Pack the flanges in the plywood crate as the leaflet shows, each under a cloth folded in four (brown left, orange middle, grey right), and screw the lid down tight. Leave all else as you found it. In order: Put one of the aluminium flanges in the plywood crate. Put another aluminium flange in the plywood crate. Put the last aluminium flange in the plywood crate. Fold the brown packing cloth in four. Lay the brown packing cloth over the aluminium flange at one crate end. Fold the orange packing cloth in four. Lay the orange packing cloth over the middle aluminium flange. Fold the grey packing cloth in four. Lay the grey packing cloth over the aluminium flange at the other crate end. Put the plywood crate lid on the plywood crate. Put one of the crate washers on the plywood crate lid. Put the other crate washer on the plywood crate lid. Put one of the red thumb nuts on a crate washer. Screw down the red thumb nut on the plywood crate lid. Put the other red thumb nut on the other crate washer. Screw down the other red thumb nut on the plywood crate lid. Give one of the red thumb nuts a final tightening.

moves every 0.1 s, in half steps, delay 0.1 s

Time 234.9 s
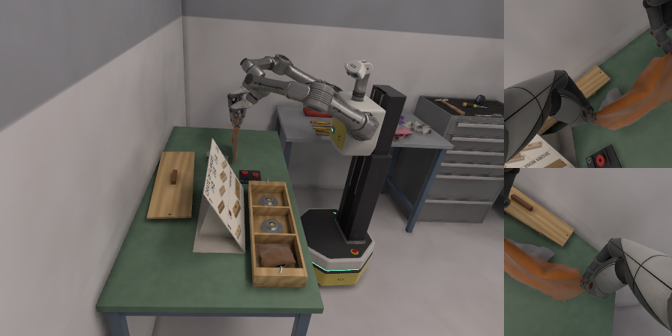C530 R487657668500600501400501493000t518544632i518558634m507548568r489546560e552606748 L492657620500600500600500504000t517457635i518442636m507452568r489453560e575594556

Rt502522490 Lt504468485
Rt502522490 Lt504468486
Rt502522490 Lt504468485
Rt502522490 Lt504468485
Rt502522490 Lt504468485
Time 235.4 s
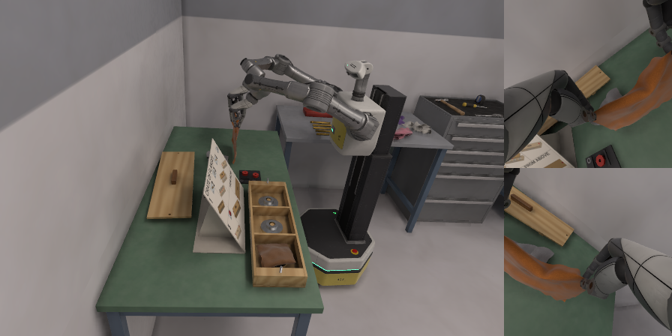C530 R487657668501600501400501493000t518544632i518558634m507548568r489546560e552606748 L492657620500600500600500504000t517458635i518442636m507452568r489453560e575594556

Rt502522490 Lt504468485
Rt502522490 Lt504468485
Rt502522490 Lt504468485
Rt502522490 Lt504468485
Rt502522490 Lt504468485
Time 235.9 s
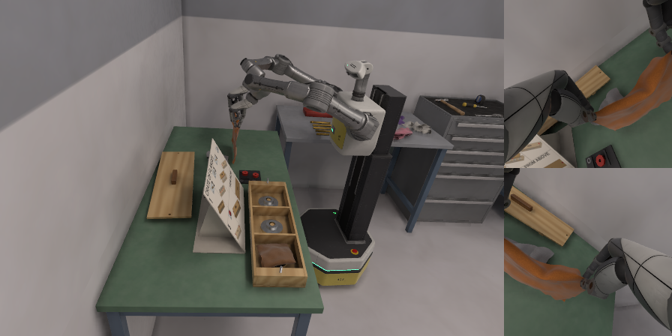C530 R487657668501600501400501493000t518544632i518558634m507548568r489546560e552606748 L492657620500600500600500504000t517458635i518442636m507452568r489453560e575594556

Rt502522490 Lt504468485
Rt502522490 Lt504468485
Rt502522490 Lt504468485
Rt502522490 Lt504468485
Rt502522490 Lt504468485
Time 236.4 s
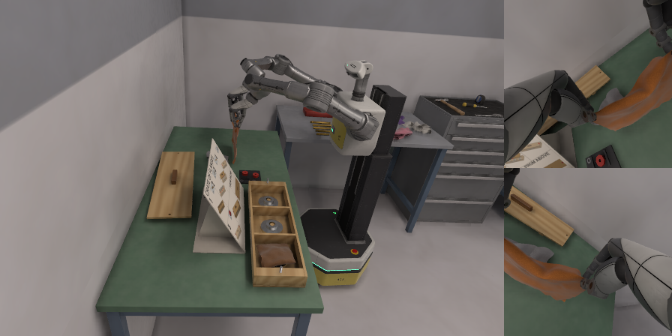C530 R487657668501600501400501493000t518544632i518558634m507548568r489546560e552606748 L492657620500600500600500504000t517458635i518442636m507452568r489453560e575594556

Rt502522490 Lt504468485
Rt502522490 Lt504467485
Rt502522490 Lt504467485
Rt502522490 Lt504467485
Rt502522490 Lt504467485
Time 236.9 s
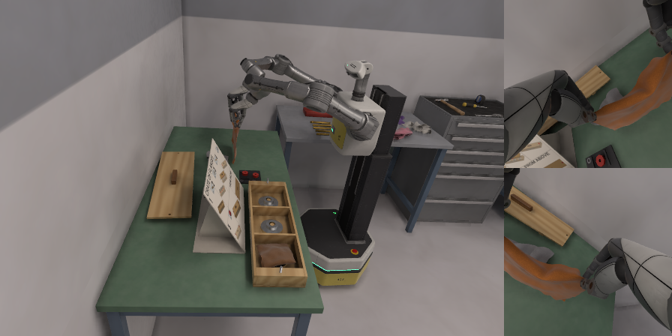C530 R487657668501600501400501493000t518544632i518558634m507548568r489546560e552606748 L492657620500600500600500504000t517458635i518442636m507452568r489453560e575594556

Rt502522490 Lt504467485
Rt502522490 Lt504467485
Rt502522490 Lt504467485
Rt502522490 Lt504467485
Rt502522490 Lt504467485
Rt502522490 Lt504467485
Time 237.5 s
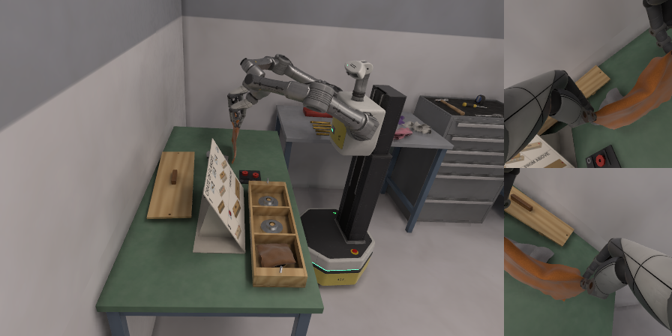C530 R487657668501600501400501493000t518544632i518558634m507548568r489546560e552606748 L492657620500600500600500504000t517458635i518443636m507452568r489453560e575594556

Rt502522490 Lt504467485
Rt502522490 Lt504467485
Rt502522490 Lt504467485
Rt502522490 Lt504467485
Rt502522490 Lt504467485
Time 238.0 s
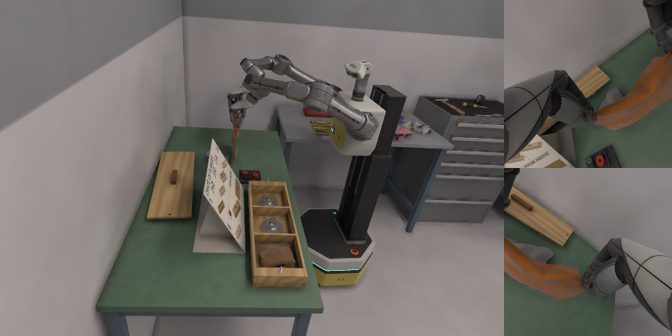C530 R487657668501600501400501493000t518544632i518558633m507548568r489546560e552606748 L492657620500600500600500504000t517458635i518443636m507452568r489453560e575594556

Rt502522490 Lt504467485
R504500500t502522490 L504498500t504467485
R508504501t502522490 L508502501t504467485
R514508503500500502500t502522490 L514508501t504467485
R518510503t502522490 L518512499t504467485
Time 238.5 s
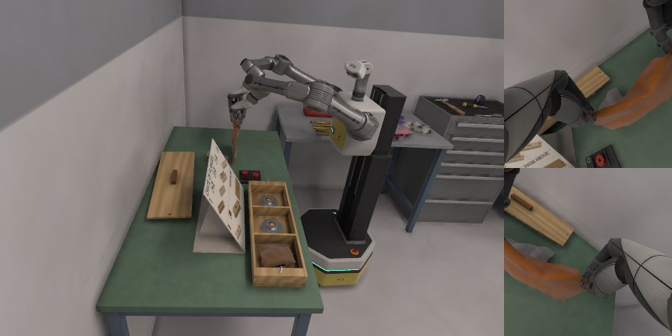C530 R487658668500600501400500492000t518544632i518558634m507548568r489546560e552606749 L493658620500600500600500504000t517458635i518443636m507452568r489453560e575594555

R522514503t502522490 L522516499500502500500t504467485
R526520506500498500500t502522490 L526520500t504467485
R530524506t502522490 L528524500500502500500t504467485
R530526506t502522490 L530524502500502500500t504467485
R530526504t502522490e503504512 L530526502500502500500t504467485
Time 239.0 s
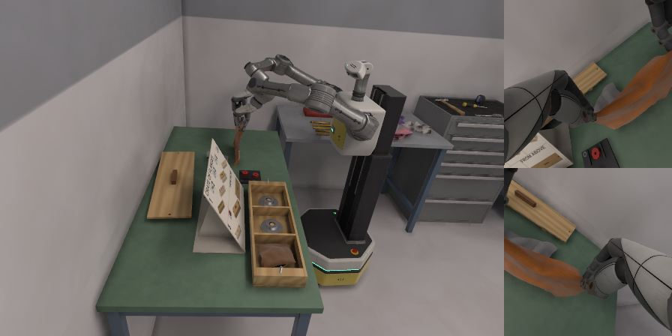C530 R494663669499600500400499492000t518544632i518558633m507548568r489546560e553607753 L499663620500600500600500503000t517458635i518443636m507452568r489453560e577595552

R530526504498498500500t502522490e503504510 L530526502t504467485
R530524504t502522490 L530526502t504467485
R530526504t502522490 L530526502t504467485
R530526502t502522490 L530526504t504467485
R528526502t502522490 L530526504t504467485
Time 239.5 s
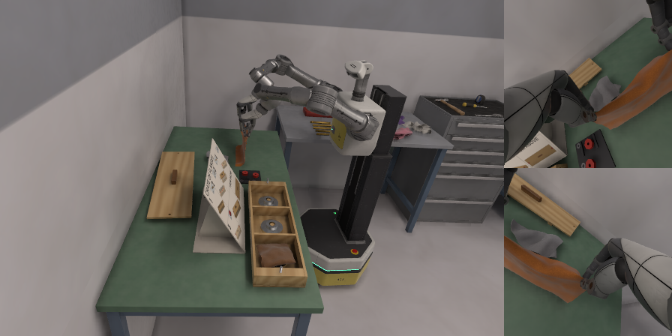C530 R501671670499600500400499491000t518544632i518558633m507548568r489546560e554608756 L506671621500600500600500502000t517459635i518443636m507452568r489453560e578596550

R528526504t502522490 L530526504500502500500t504467485
R530526504t502522490 L530526504t504467485
R530526504t502522490 L530526504t504467485
R530526504t502522490 L528526502t504467485
R530526502t502522490 L528526502t504467485
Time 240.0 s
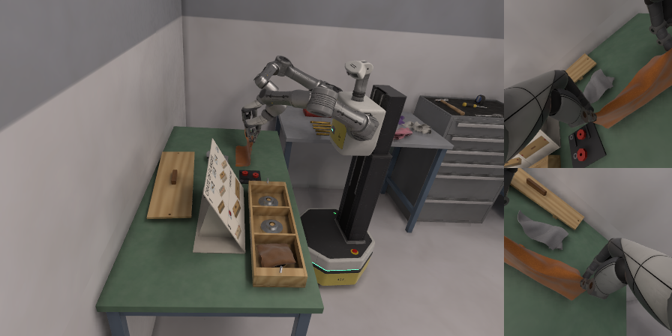C530 R508678671499600499400499491000t518544632i518558633m507548568r489546560e554610757 L514678622499600500600501501000t517459635i518443636m507452568r489453560e578597549

R530526502502498498500t502522490 L530526504t504467485e494504506
R530526502t502522490 L530526504t504467485e494502504
R528526504500500500500t502522490 L530526504t504467485
R528526504t502522490 L530526504t504467485
R530526504t502522490 L530526504500502500500t504467485
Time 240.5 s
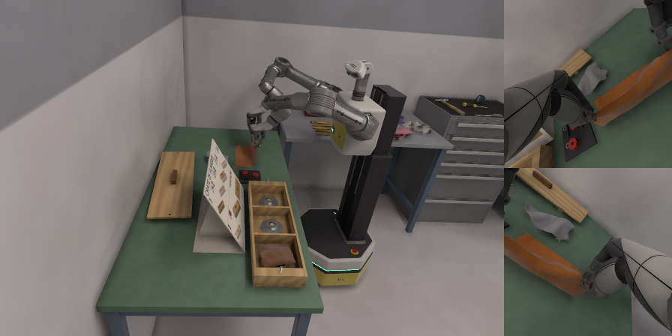C530 R516686672500600500400500490000t518544632i518558633m507548568r489546560e554613758 L521686623499600500600501501000t517459635i518443636m507452568r489453560e577598550

R530526502t502522490 L528526502t504467485
R530526502t502522490 L528526502t504467485
R528524502t502522490 L528524502t504467485
R524520504500498500500t502522490 L524520504t504467485
R520516503t502522490 L520516503t504467485
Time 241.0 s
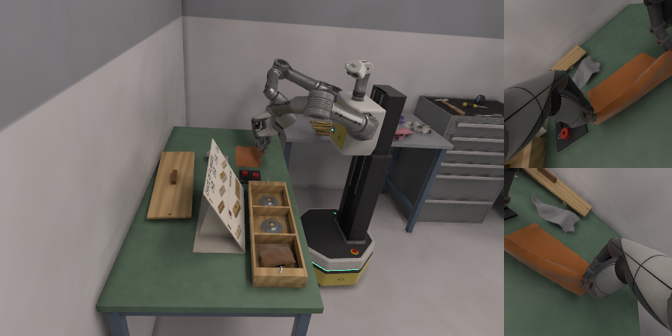C530 R523693672500600500401500490000t518544632i518558633m507548568r489546560e553616758 L528693623499600500600501500000t517459635i518443636m507452568r489453560e575601550

R516512503t502522490 L516512503t504467485
R510508501t502522490 L512508501t504467485
Rt502522490 Lt504467485
R504500500t502522490 Lt504467485
Rt502522490 Lt504467485
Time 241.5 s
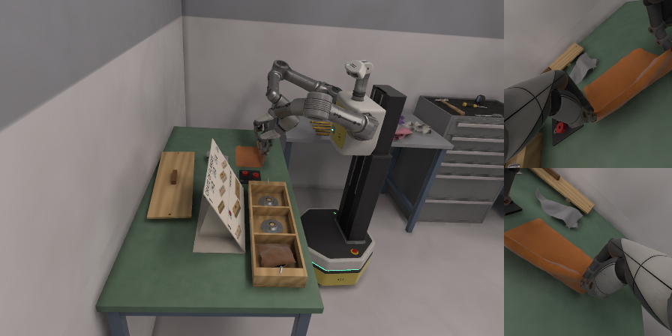C530 R525696673500600500401500489000t518544632i518558633m507548568r489546560e552617758 L531696624499600500600501500000t517459635i518443636m507452568r489453560e574602550

R502498500t502522490 Lt504467485
Rt502522490 Lt504467485
Rt502522490 Lt504467485
Rt502522490 Lt504467485
Rt502522490 Lt504467485
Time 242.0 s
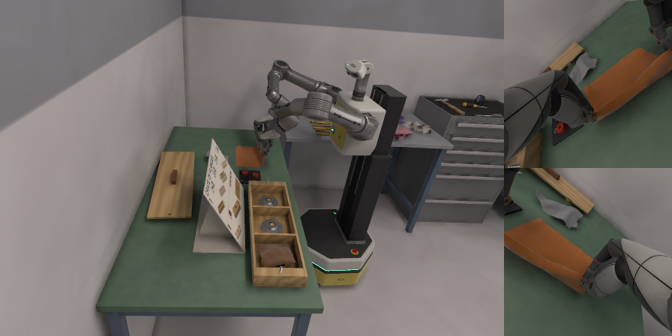C530 R525696673500600500401500489000t518544632i518558633m507548568r489546560e552617758 L531696624499600500600501500000t517459635i518443636m507452568r489453560e574602550

Rt502522490 Lt504467485
Rt502522490 Lt504467485
Rt502522490 Lt504467485
Rt502522490 Lt504467485
Rt502522490 Lt504467485
Rt502522490 Lt504467485
Rt502522490 Lt504467485
Rt502522490 Lt504467485
Rt502522490 Lt504466485
Rt502522490 Lt504466485
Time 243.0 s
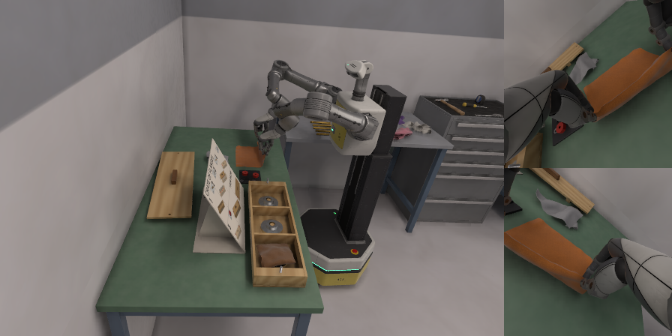C530 R525696673500600500401500489000t518544632i518558633m507548568r489546560e552617758 L531696624499600500600501500000t517459635i518443636m507452568r489453560e574602550

Rt502522490 Lt504467485
Rt502522490 Lt504466485
Rt502522490 Lt504466485
Rt502522490 Lt504466485
Rt502522490 Lt504466485
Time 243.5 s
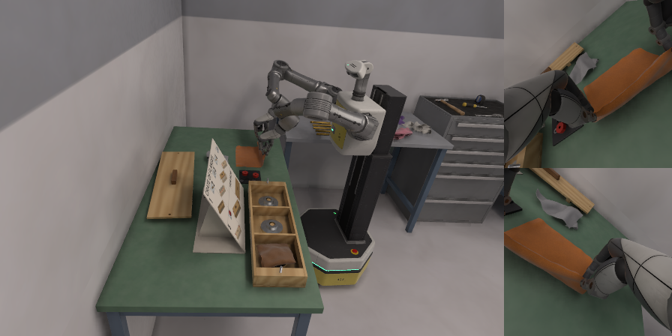C530 R525696673500600500401500489000t518544632i518558633m507548568r489546560e552617758 L531696624499600500600501500000t517459636i518443636m507452568r489453560e574602550

Rt502522490 Lt504466485
Rt502522490 Lt504466485
Rt502522490 Lt504466485
Rt502522490 Lt504466485
Rt502522490 Lt504466485
Rt502522490 Lt504466485
Rt502522490 Lt504466485
Rt502522490 Lt504466485
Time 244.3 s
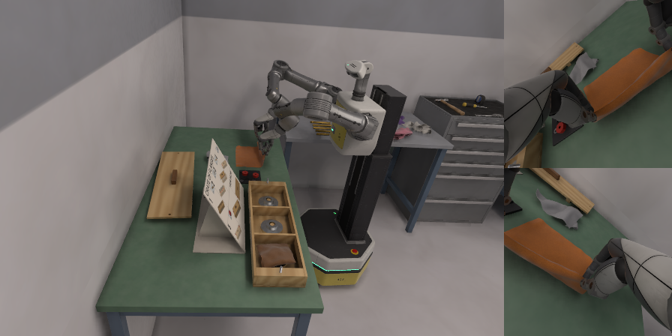C530 R525696673500600500401500489000t518544632i518558633m507548568r489546560e552617758 L531696624499600500600501500000t517459636i518443636m507452568r489453560e574602550

Rt502522490 Lt504466485
Rt502522490 Lt504466485
R500498500t502522490 L500498500t504466485
R496498500t502522490 L496500500t504466485
R492498499500502500500t502522490 L490500499t504466485
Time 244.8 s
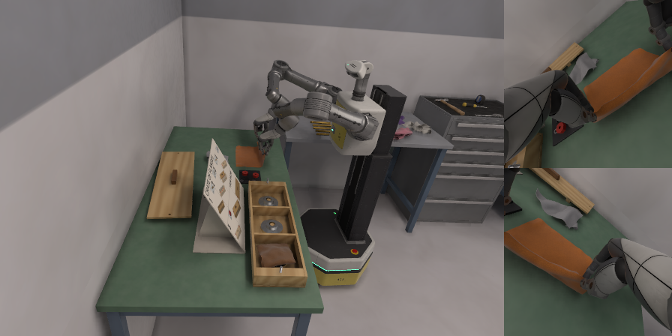C530 R525696673500600500401500489000t518544632i518558633m507548568r489546560e552617758 L530696624499600500600501500000t517459636i518443636m507452568r489453560e574602550

R488500499t502522490 L484500497t504466485
R482500497500502500500t502522490 L480500497t504466485
R478500497500504500500t502522490 L476500496500498500500t504466485
R478500499t502522490 L474498498t504466485
R478500499500502502500t502522490 L474498498t504466485
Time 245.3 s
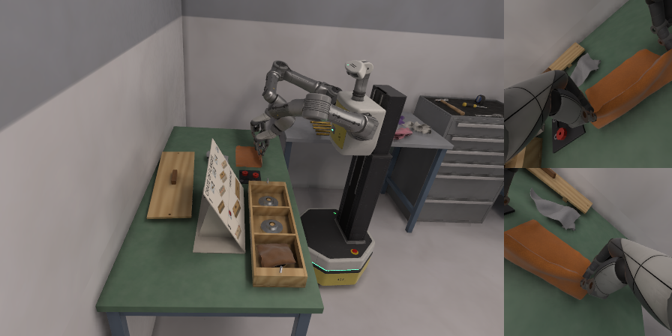C530 R519696672500600500400500492000t518544632i518558633m507548568r489546560e552618757 L524696623500600500600500501000t517459636i518443636m507452568r489453560e573603551

R478502499500502502500t502522490 L476502496t504466485e494504508
R478504499t502522490 L476504496t504466485
R480508499500502500500t502522490 L476506498500498500500t504466485
R480510499500504500500t502522490 L476508498t504466485
R482512499t502522490 L476512498t504466485
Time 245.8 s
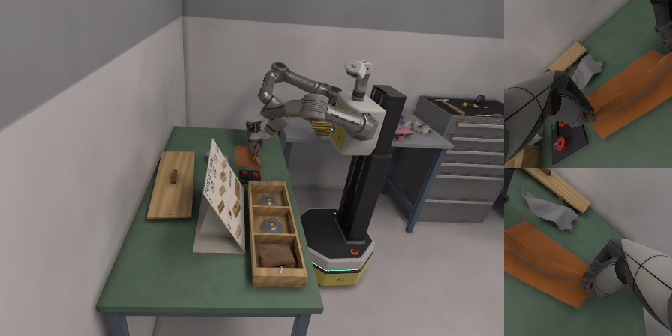C530 R513698672500600500400500494000t518544632i518558633m507548568r489546560e550620756 L517698622500600500600500502000t517459636i518443636m507452568r489453560e571604552

R482512499500502502500t502522490 L478512497t504466485
R482512497t502522490 L480514497t504466485
R482512497t502522490 L478514499t504466485
R482512499500502500500t502522490 L478514499t504466485
R480512501t502522490 L478512499t504466485
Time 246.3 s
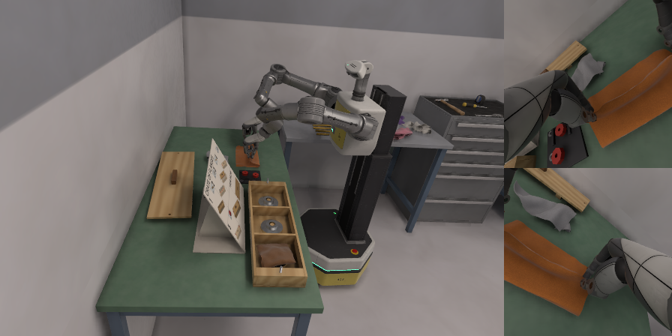C530 R508702672500600500400500495000t518544632i518558633m507548568r489546560e549623754 L510702622500600500600500502000t517459636i518443636m507452568r489453560e569608554

R480512499500502502500t502522490 L480512499t504466485
R482512499500502502500t502522490 L480512497500498502500t504466485
R482514497500502500500t502522490 L478514497t504466485
R482514499500502500500t502522490 L478514499t504466485
R482512499t502522490 L478514499t504466485
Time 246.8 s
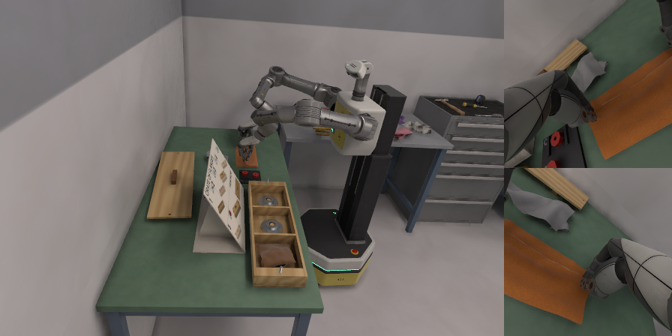C530 R502706671500600500400500497000t518544632i518558633m507548568r489546560e547626752 L504706622500600500600500503000t517459636i518443636m507452568r489453560e566612555

R482512499500502502500t502522490 L478512499t504467485
R486512499t502522490 L482512499t504466485
R492512499t502522490 L490512499t504466485
R498510500t502522490 L496512500t504466485
R500508500t502522490 L500510498t504467485
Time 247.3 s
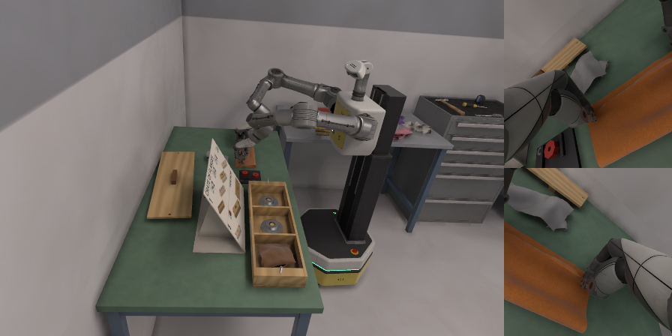C530 R498710671499600500400499498000t518544632i518558633m507548568r489546560e546628751 L499710621500600500600500503000t517459636i518443636m507452568r489453560e564616557

Rt502522490 Lt504467485
R502502500t502522490 L502500500t504467485
Rt502522490 L502498500500498500500t504467485
Rt502522490 Lt504467485
Rt502522490 Lt504467485
